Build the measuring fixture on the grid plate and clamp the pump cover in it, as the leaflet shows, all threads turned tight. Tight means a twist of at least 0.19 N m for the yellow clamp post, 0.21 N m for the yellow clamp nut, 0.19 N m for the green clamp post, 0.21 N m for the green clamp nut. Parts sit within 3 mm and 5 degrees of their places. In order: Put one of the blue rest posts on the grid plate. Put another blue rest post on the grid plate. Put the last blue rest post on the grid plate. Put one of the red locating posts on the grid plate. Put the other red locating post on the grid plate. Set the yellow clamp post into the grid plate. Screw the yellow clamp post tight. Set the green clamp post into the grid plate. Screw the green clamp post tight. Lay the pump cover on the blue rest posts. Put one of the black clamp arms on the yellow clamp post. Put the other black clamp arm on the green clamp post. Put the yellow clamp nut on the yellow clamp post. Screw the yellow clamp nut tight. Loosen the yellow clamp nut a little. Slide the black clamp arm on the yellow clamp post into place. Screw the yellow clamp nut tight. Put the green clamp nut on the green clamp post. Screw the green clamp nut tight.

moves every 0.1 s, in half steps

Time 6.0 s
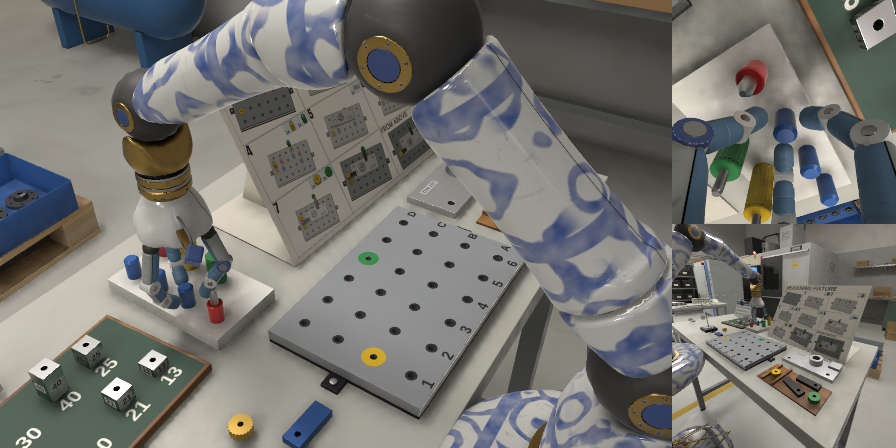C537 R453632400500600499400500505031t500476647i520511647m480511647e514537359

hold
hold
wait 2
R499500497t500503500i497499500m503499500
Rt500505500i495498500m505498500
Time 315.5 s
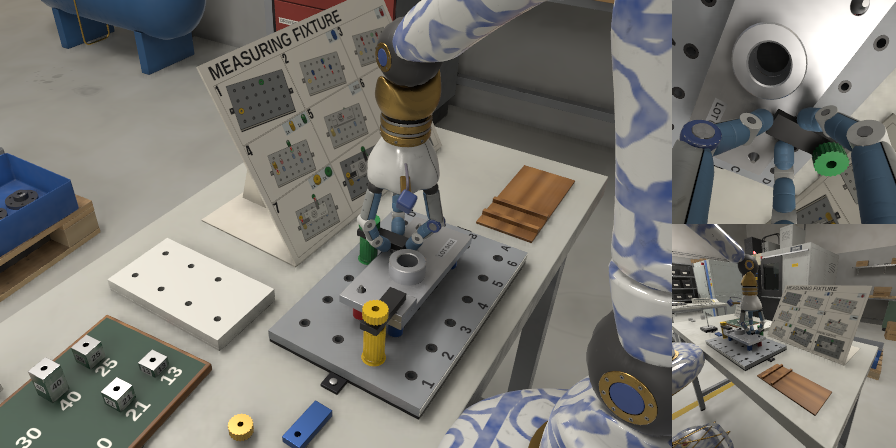C537 R521624415500600500416500554024t500481647i518511647m482510647e553517356

Rt500505497i494496497m507496496
hold
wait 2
R500498500500496500500i495498498m506497498
R501498503500494500500
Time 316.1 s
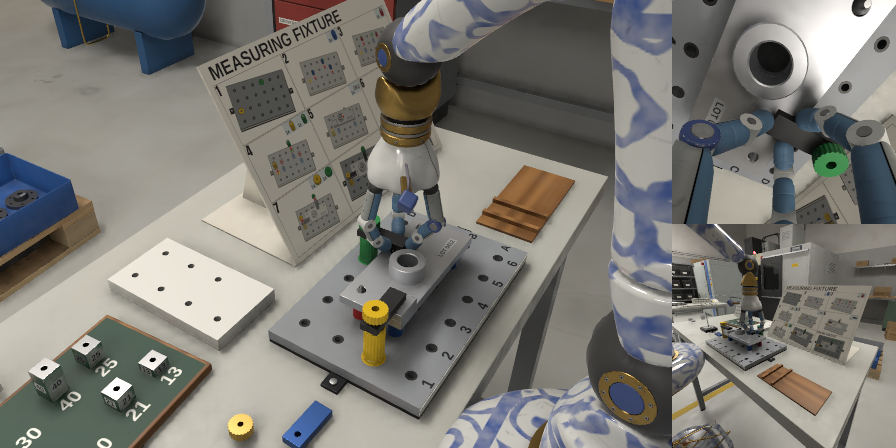C537 R521624415500600500415500553023t500482646i518510646m483509646e553517356

R501500503500494500500
R501500503500494500500
hold
R499500502500498500500
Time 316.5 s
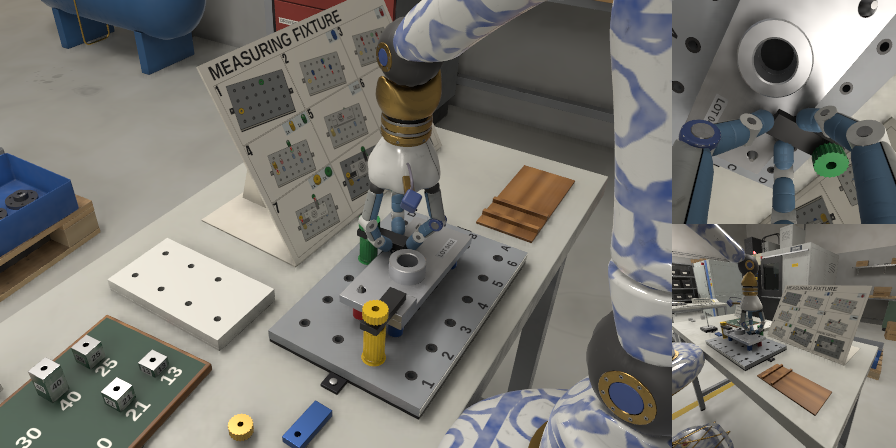C537 R522624415500600500413500550023t500482646i518510646m483509647e553517357

hold
hold
R501498503500496500500t500505498i493496497m507497497
R501498503500492500500t500506497i492496496m508497496
Rt500505498i493496497m507497497
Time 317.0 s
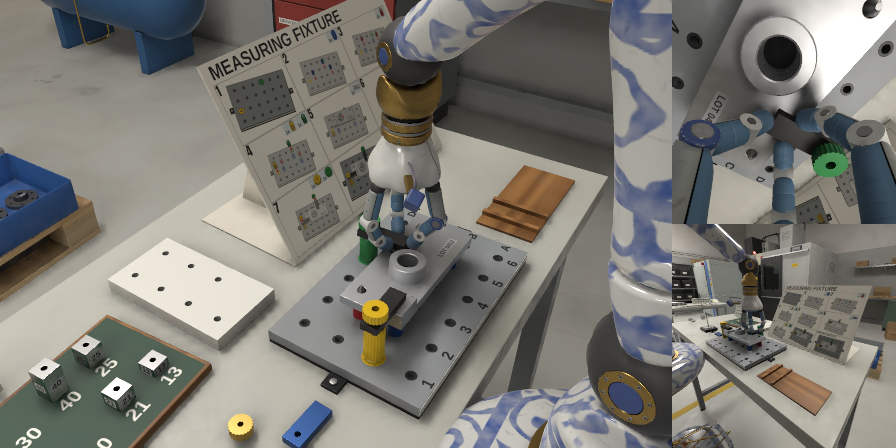C537 R522624416500600499412500547022t500482646i517510646m484509646e553517357

Rt500504499i495497498m506498498
Ri494497498
Ri495497498
Rt500503499i496498498m505498498
Rt500501499i499499499m502499499
Rt500499500i501500500m499500500
Rt500499500i501501500m499501500
Rt500498500i501501500m498501500
Rt500497500i502501500m498502500
Rt500494500i504503500m495503500
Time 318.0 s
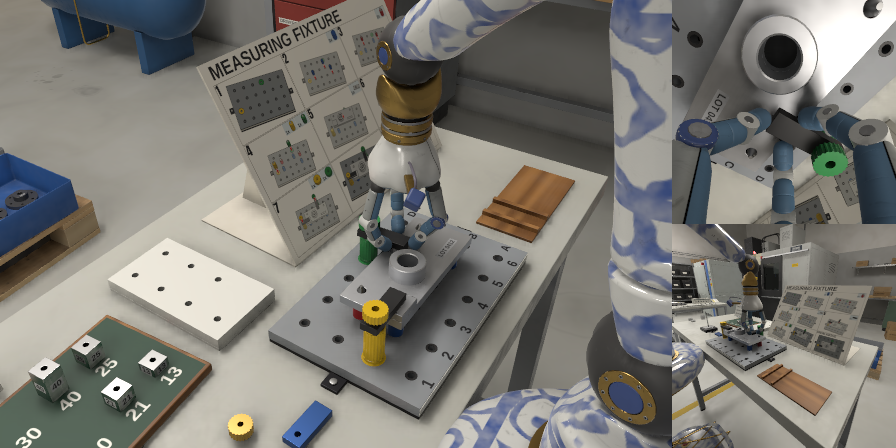C537 R522624416500600500412500547028t500479647i520511647m481510647e553517357

Ri504503500m496503500
Ri502502500
hold
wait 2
R500494500
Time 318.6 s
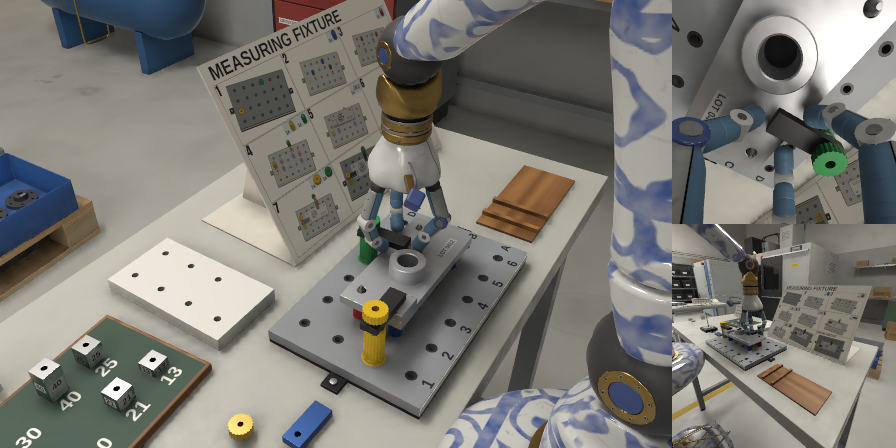C537 R522624416500600500411500547037t500474647i523513647m477513647e553517357

R500478500
R499460502500496500500
R495450502500478500500
R487450506500458500500
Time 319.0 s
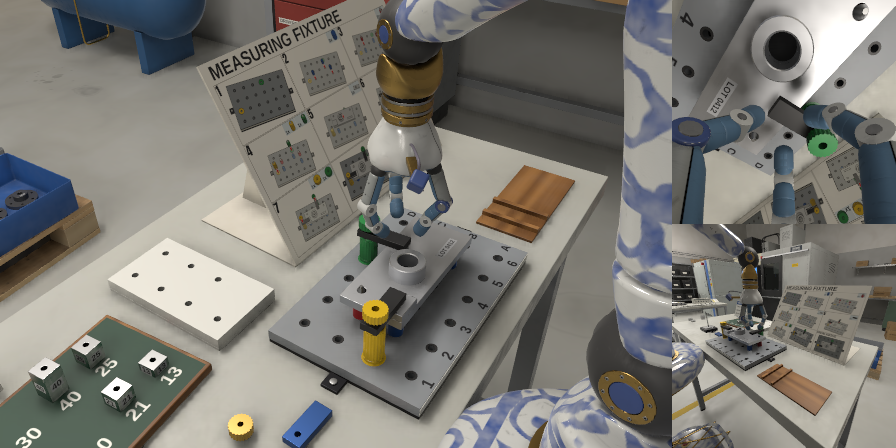C537 R521617416500600500409500541037t500474647i523513647m477513647e555517354

R479464509500446500500
R474480514500438500500
R468496518500436500500
R465506519500440500500
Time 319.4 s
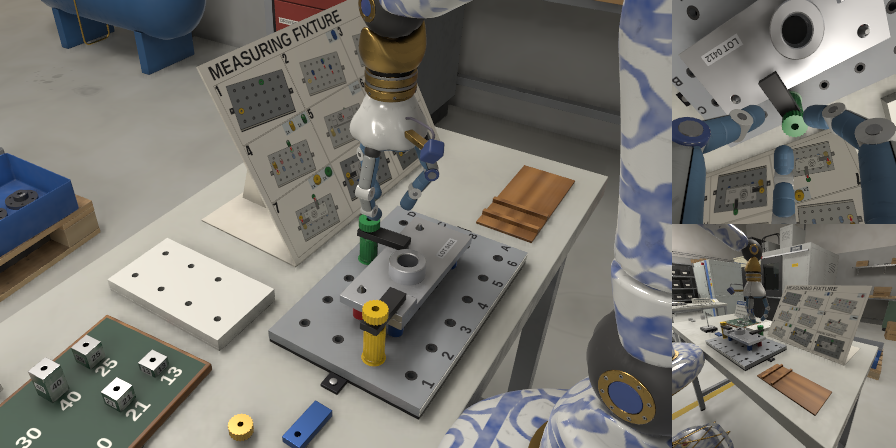C537 R516612419500600500400500498037t500474647i523513647m477513647e554517356

R474518514500456500500
R487526506500474500500
R495518502
R500506500501498503500
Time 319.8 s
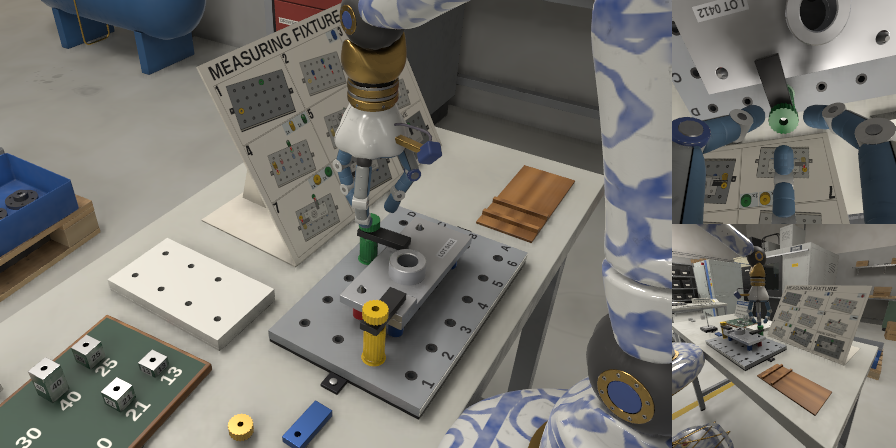C537 R512616421501600500403501476037t500474647i523513647m477513647e551519360

hold
R500498500500500500500
hold
hold
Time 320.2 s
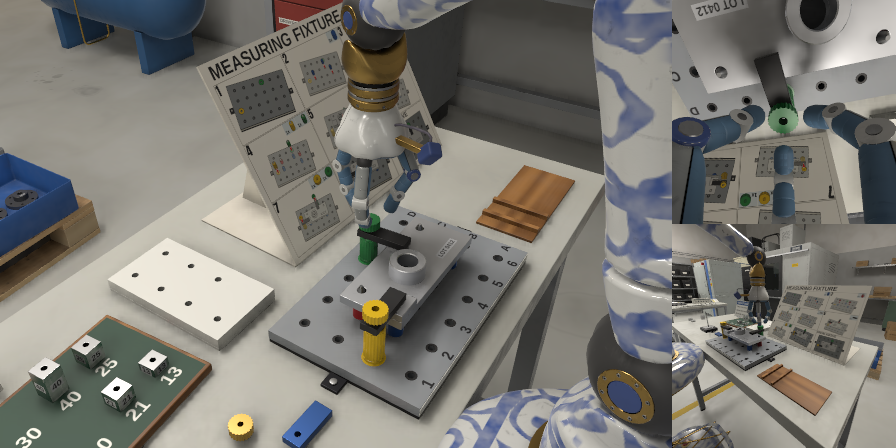C537 R512616421500600500403500476037t500474647i523513647m477513647e551519360

R500512500
R502522501
R502524501
R500518500
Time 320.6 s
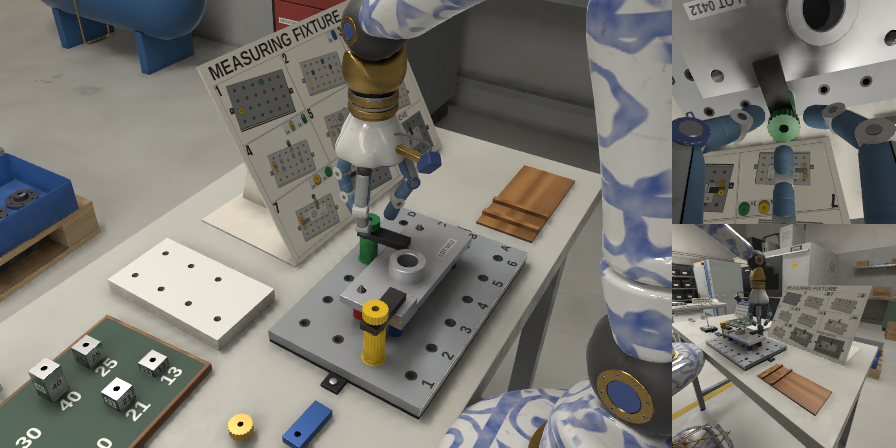C537 R512619421500600500403500476037t500474647i523513647m477513647e550519361

hold
R500502500
hold
hold
Rt500504500i498498500m503498500
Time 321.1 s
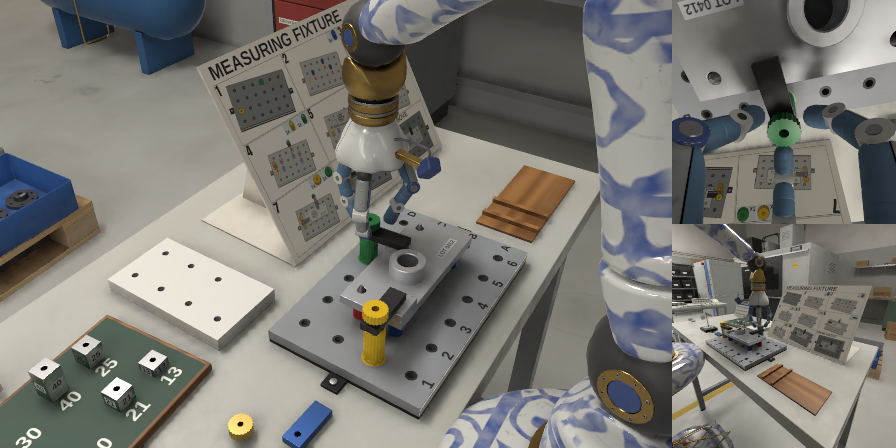C537 R512621421500600500403500476037t500474647i523513647m477513647e549519361

R497500501t500506500i496497500m505497500
Rt500506500i496497500
Rt500506500i495498500m505497500
Rt500501500i495498500m505497500
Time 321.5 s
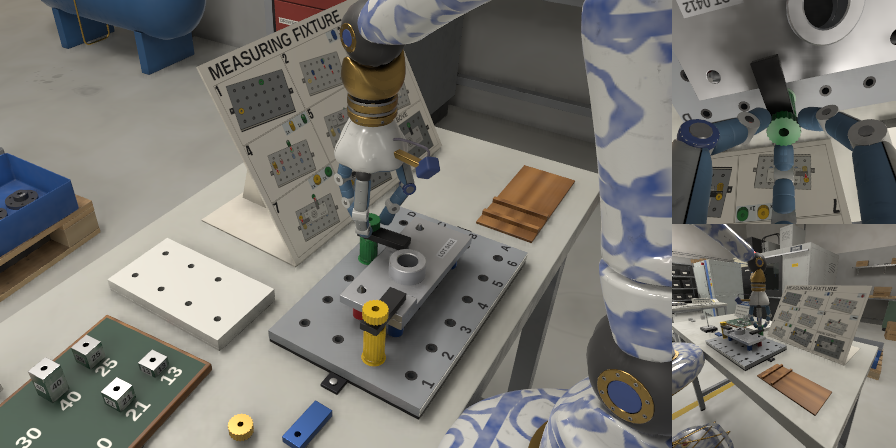C537 R512621421500600500403500476027t500479648i519511647m481510648e549520362

Rt500500499i495498500m501500499
Rt500510496i491494495m511494494
Rt500519492i482489489m521488488
Rt500519491i481489488m521488487
Rt500517492i482490489m520488488
R500498500500502500500m520488489
